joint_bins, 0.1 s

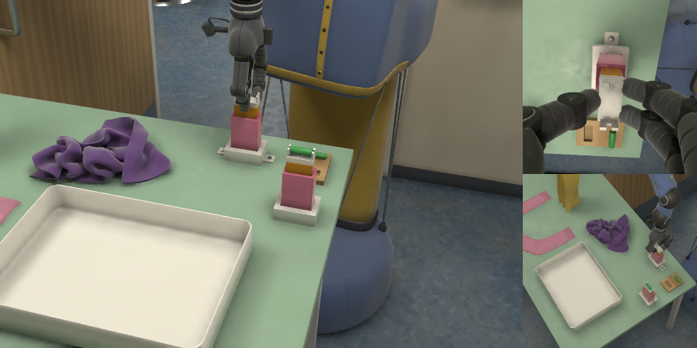R joints 132 17 -110 130 -58 26 8, 506 36 146, -1 1 -100, -97 -26 1, 18, tips 0 -20 175, 15 20 177, -15 20 178. Torso joints 537. Camera 1507 602 803, -71 -38 -60, -48 88 2

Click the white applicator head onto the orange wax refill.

127 128 128 128 128 127 128 4 128 128 128 128 128 128 128 128 128 128
